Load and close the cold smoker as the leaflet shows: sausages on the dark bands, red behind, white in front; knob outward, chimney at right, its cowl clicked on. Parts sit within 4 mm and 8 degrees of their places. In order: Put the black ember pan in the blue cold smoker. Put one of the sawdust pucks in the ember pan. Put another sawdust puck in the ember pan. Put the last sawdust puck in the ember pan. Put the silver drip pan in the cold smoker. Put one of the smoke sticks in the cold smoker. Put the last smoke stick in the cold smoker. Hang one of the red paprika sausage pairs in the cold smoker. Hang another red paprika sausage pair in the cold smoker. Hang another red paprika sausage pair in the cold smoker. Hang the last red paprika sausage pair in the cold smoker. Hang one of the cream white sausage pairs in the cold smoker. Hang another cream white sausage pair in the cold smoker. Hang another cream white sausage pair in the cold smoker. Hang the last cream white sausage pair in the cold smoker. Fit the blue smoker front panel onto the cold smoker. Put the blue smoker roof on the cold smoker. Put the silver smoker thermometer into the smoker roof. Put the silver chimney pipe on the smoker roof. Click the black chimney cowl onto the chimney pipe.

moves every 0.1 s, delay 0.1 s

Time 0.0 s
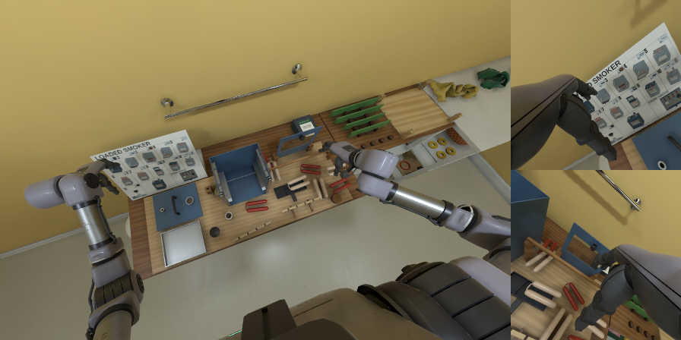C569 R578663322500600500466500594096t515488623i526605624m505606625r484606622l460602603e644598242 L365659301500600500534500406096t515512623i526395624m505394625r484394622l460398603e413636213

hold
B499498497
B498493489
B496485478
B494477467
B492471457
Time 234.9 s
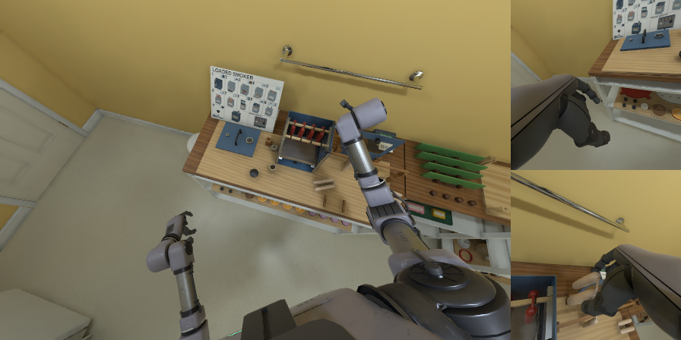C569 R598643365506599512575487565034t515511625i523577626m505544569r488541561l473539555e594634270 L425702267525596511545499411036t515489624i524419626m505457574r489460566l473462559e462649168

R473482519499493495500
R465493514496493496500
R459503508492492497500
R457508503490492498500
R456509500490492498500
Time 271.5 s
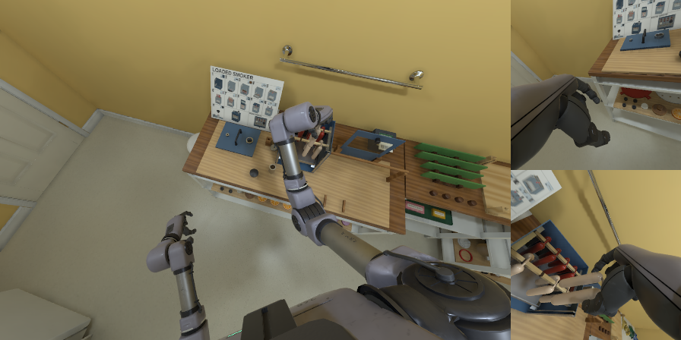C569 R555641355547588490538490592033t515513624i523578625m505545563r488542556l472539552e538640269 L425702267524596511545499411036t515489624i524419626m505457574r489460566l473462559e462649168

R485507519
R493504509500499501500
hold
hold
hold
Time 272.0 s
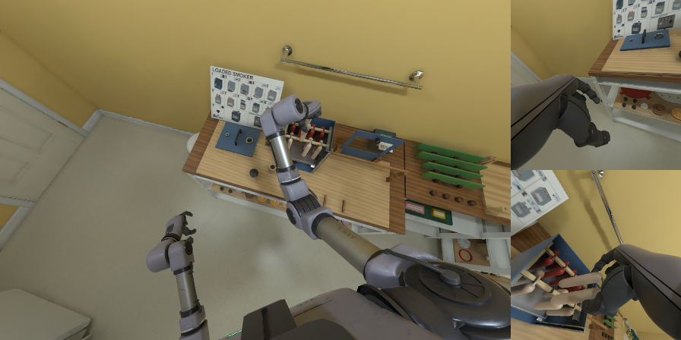C569 R551643360546588491537491592033t515513624i523578625m505545563r488542556l472539552e536637272 L425702267525596511545499411036t515489624i524419626m505457574r489460566l473462559e461649168

hold
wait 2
R501510500502502499500
R501522501504503498500t501511499i499489499r500501500l500501499
R500531500504503498500t501510499i499490499
R500532500t501509499i499491499
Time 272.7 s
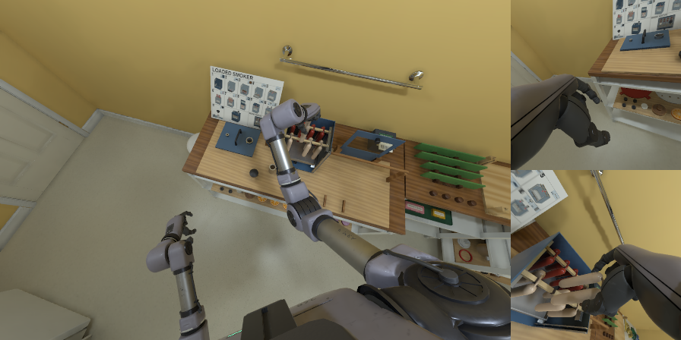C569 R551649361547588492539487591033t515513624i523578626m505545563r488543556l472540551e537640269 L425702267525596511545499411036t515489624i524419626m505457574r489460566l473462559e461649168

R500534500
R501534500t501508499
R500533500i499492499
R500532500
R500529500m500500501l500500501
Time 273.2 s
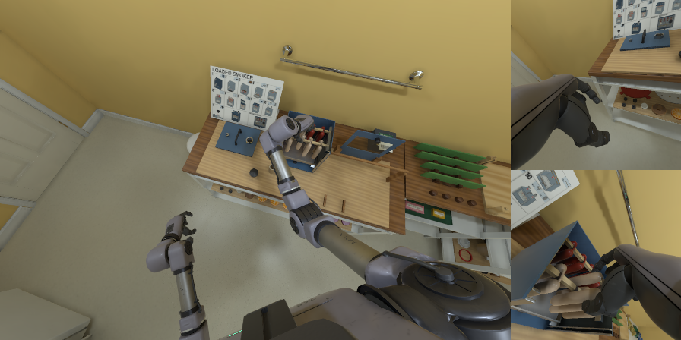C569 R551665361548588493540485590034t515512624i523578626m505545563r488543556l472540551e539642265 L425702267525596511545499411036t515489624i524419626m505457574r489460566l473462559e461649168

R500522500
R500516500
R500512500
R500507500
hold
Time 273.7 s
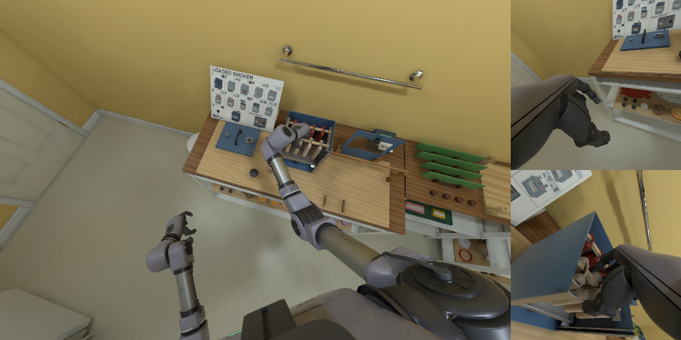C569 R551677361548588493540485590034t515512624i523578626m505545564r488543556l472540552e540643264 L425702267525596511545499411036t515489624i524419626m505457574r489460566l473462559e462649168

hold
hold
Rt501504500i500496500
Rt501500500i500499500
Rt500499500i500501500
hold
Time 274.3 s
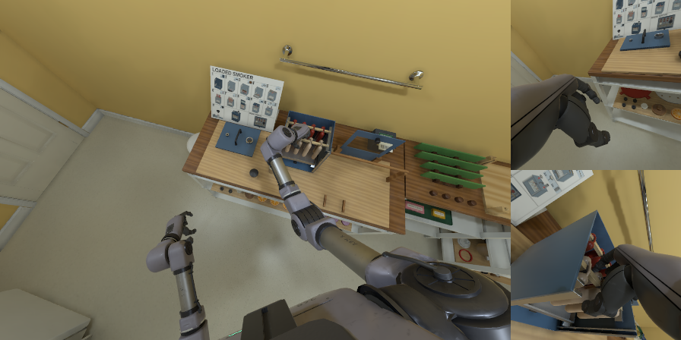C569 R551678361548588493540485590035t515511624i523579626m505545564r488543556l472540552e540643264 L425702267525596511545499411036t515489624i524419626m505457574r489460566l473462559e461649168

Rt499499500i500501500
Rt500499500i500501500
Rt500497500i500503500
Ri500504500m500500502r500499501l500499501
Rt500499500m500499505r500499505l500499504
Rm500500506r500497506l500499504
R500494500t500501500m500500506r500498507l500499504
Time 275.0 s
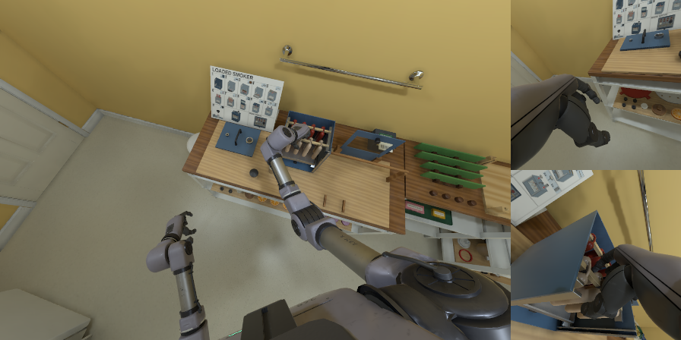C569 R551677361548588493540485590040t515508624i524584626m505544567r488542559l473539554e540643264 L425702267525596511545499411036t515489624i524419626m505457574r489460566l473462559e461649168

R500484499m500499505r500499505l500499504
R499474498l500499503
R498468495m500500502l500499502
R497465491r500500501
R496464487
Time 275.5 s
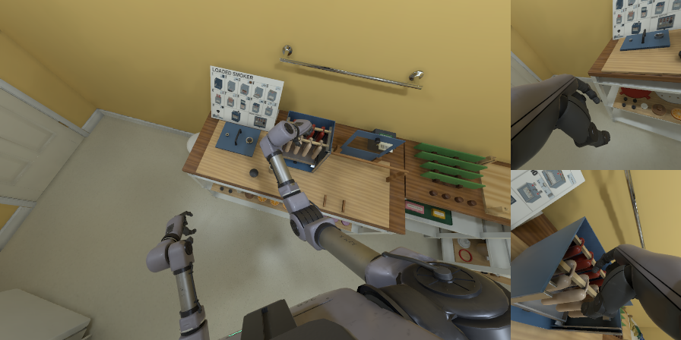C569 R551667360547588493540485591039t515509624i524584626m505543574r489540565l473538559e539643264 L425702267525596511545499411036t515489624i524419626m505457574r489460566l473462559e461649168

R496467486
R497476489
R498485493
R499494497
hold
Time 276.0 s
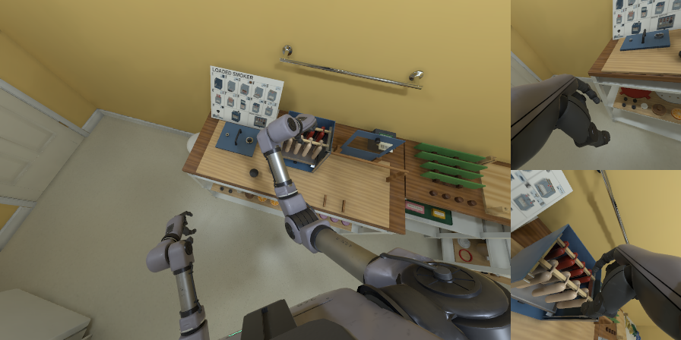C569 R549653354548588493540485591040t515509624i524584626m505544574r489540566l473538559e535642262 L425702267525596511545499411036t515489624i524419626m505457574r489460566l473462559e461649168

R500500500
hold
B500498498
B498493493
B494485485
B491477477
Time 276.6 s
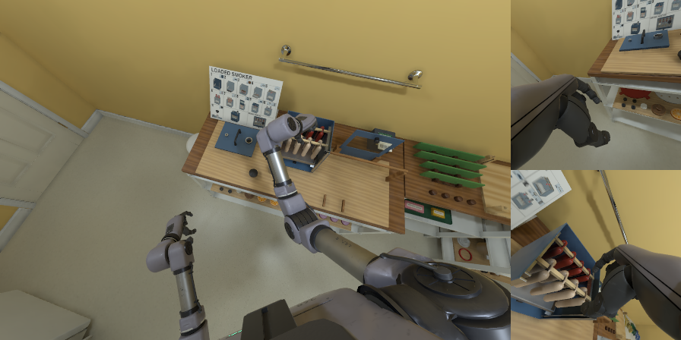C569 R552652353547588493541485590040t515509624i524584626m505544574r489540566l473538559e538642261 L426702268525596511544499410036t515489624i524419626m505457574r489460566l473462559e464649169

B488469469
B485462462
B482456456
B480452450
B477446444
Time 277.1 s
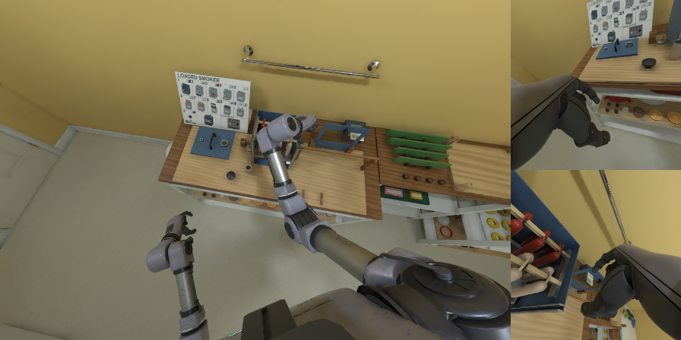C569 R564653350547588491544486589040t515509624i524584626m505544574r489540566l473538559e550642258 L435702268525596510541499409036t515489624i524419626m505457574r489460566l473462559e471649169

B475442440
B473438436
B472437435
B472435433
B471433431
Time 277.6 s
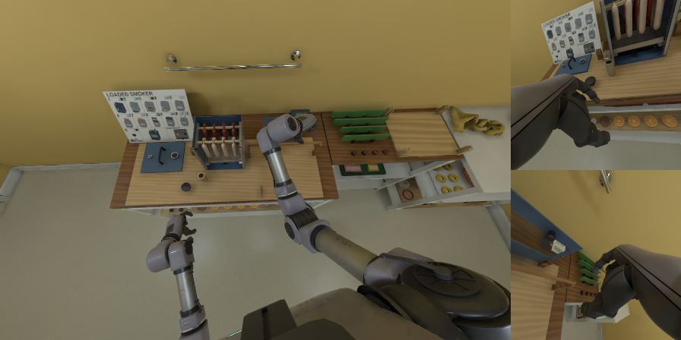C568 R567652346547588490545486588040t515509624i524584626m505544574r489540566l473538559e553641254 L437701267525596510540499408036t515489624i524419626m505457574r489460566l473462559e472648168

R502500500 B472436433
B472436433
B473438436
R500500500500500500500 B475443441
B477446444
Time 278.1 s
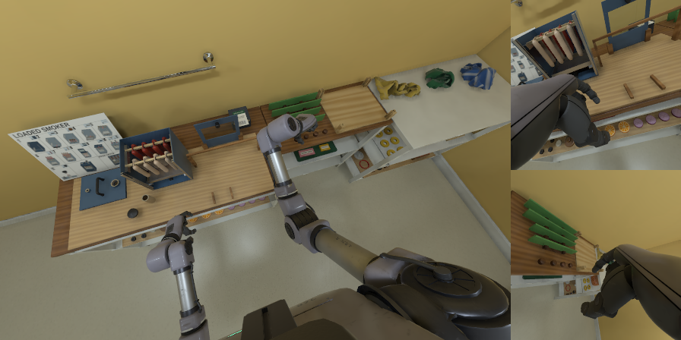C569 R559653349547588492542485590040t515509624i524584626m505544574r489540566l473538559e541642257 L432702265525596511543499410036t515489624i524419626m505457574r489460566l473462559e466649165

B479450449
B482456455
B485463462
B488471469
B491478477
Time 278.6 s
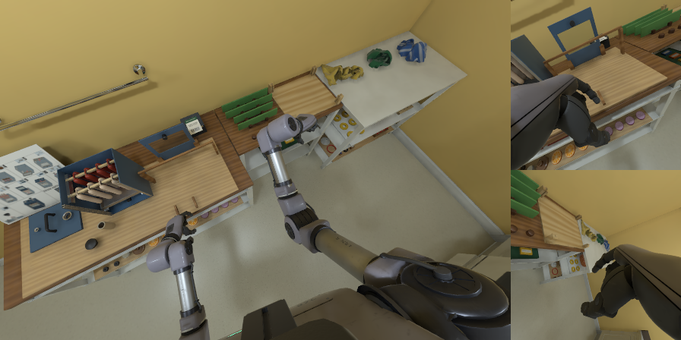C569 R552654348547588492541486590040t515509624i524584626m505544574r489540566l473538559e536644256 L427704263525596511544499410036t515489624i524419626m505457574r489460566l473462559e462651164

B494485484
B497492492
hold
hold
hold
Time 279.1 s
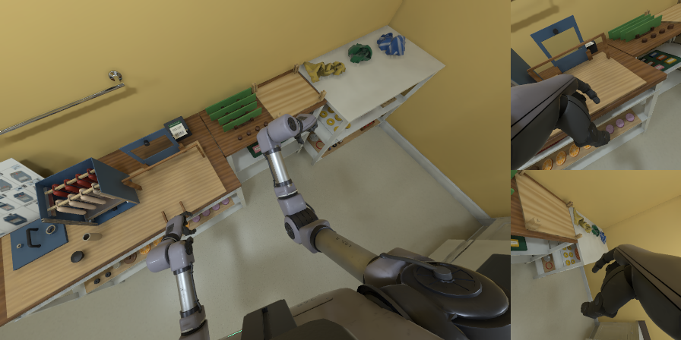C569 R554652351547588493540486591040t515509624i524584626m505544574r489540566l473538559e539641259 L430701264525596511546499411036t515489624i524419626m505457574r489460566l473462559e466648166

hold
hold
R500503500 L500503500
R500509500e500509500 L500509500e500509500
R500517500e500518500 L500517500e500518500
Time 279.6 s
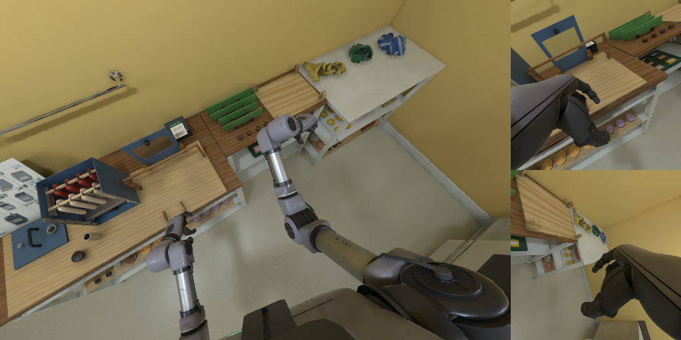C569 R554653351547588493540486591040t515509624i524584626m505544574r489540566l473538559e540642259 L430702264525596511546499411036t515489624i524419626m505457574r489460566l473462559e467649166

R500524500e500523500 L500524500e500523500
R500525500e501522499 L500525500e500522500
R500524500e501522499 L500524500e500521500
R500523500e500522499 L500523500e500521500
R500521500e500521500 L500521500e500521500
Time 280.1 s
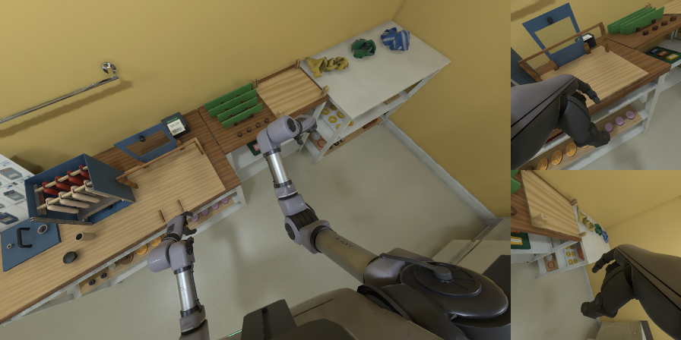C569 R554657350547588493541486590040t515509624i524584626m505544574r489540566l473538559e539646258 L428707264525596511545499411036t515489624i524419626m505457574r489460566l473462559e464653166

R500521500e500521500 L500521500e500521500
R500520500e500521500 L500520500e500521500
R500518500e499521501 L500518500e500521499
R500510500e499516502 L500510500e500517499
R500504500
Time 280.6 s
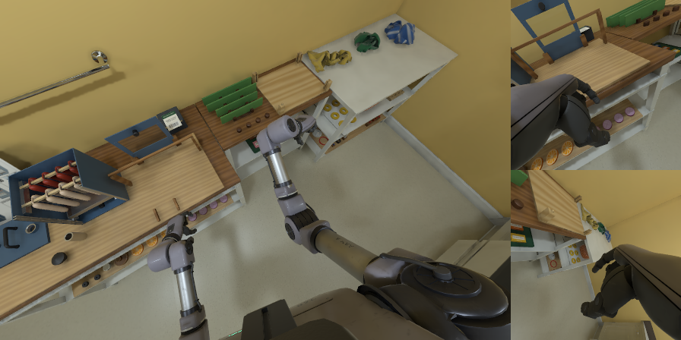C570 R552656348547588493541486590040t515509624i524584626m505544574r489540566l473538559e536646256 L426706263525596511545499411036t515489624i524419626m505457574r489460566l473462559e462652164

hold
hold
L500501500
hold
Li500499500
Lt500504501i501494501m500499508
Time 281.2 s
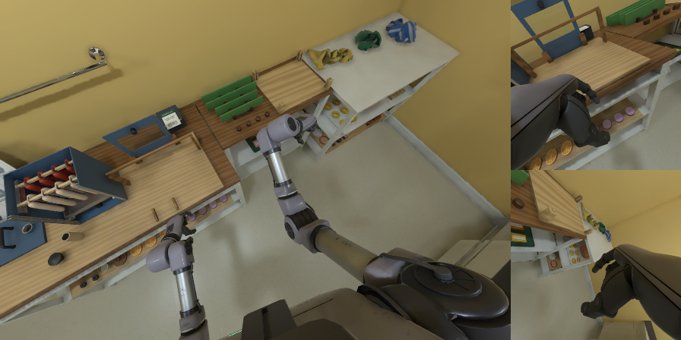C569 R552653350547588493541486590040t515509624i524584626m505544574r489540566l473538559e536643258 L427703264525596511545499411036t515489624i524418626m505457574r489460566l473462559e463649165

Lt500512501i501486501m500492528
Lt500519499i502481499m500465545
Lt501518498i502483498m500444539
Lm500449519
Lm500471503
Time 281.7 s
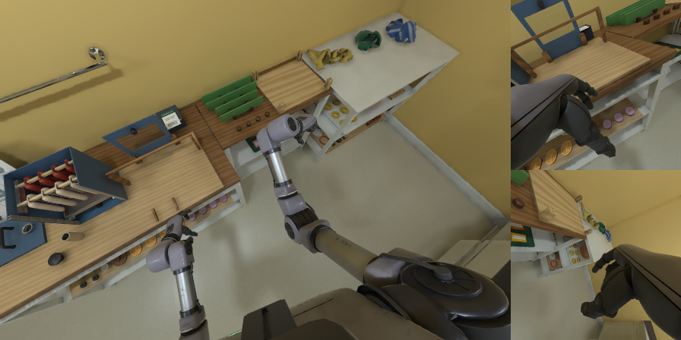C569 R552653350547588493541486590040t515509624i524584626m505544574r489540566l473538559e536643258 L427703264525596511545499411096t515511623i526395624m505405626r489460566l473462559e463649165

Lm500489499
hold
L499499501t500494501i500505501m500502500
L495491509500500501500t500491501i499508501m500506500
L489480519499499502500t500489501i499510501m500509500
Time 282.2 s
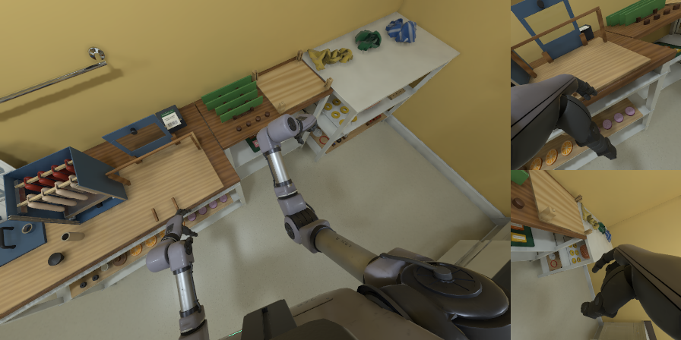C569 R552653349547588493541486590040t515509624i524584626m505544574r489540566l473538559e536643258 L426701265524596511545499411093t515506624i525400625m505397625r489460566l473462559e462650166

L483468529499499503500t500490500i499510500m500510500
L478461536499499504500t500490500i499510500m500510500
L476459538499499504500t499489500i499510500m500511500
L475459540499499504500t499489500i499510500m500511500
L475460541499499504500t500489500i499510500m500511500
